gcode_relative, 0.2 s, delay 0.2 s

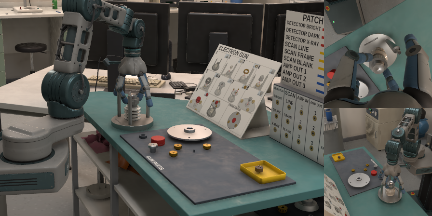R 411 388 106, 0 0 -100, 84 55 0, 45, tips 0 -31 157, 99 0 155, 0 33 157, -99 0 155. Base. Camera 216 -1446 625, 16 94 -29, 99 -16 2

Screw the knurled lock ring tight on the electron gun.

G91 G1 X0.0 Y0.0 Z0.0 A0.0 B0.0 C0.0 S58.5
M100 (thumb) 0.0 -4.7 0.3
M100 (index) 9.0 0.0 -5.6
M100 (middle) 0.0 3.9 0.2
M100 (ring) -9.4 0.0 -6.0
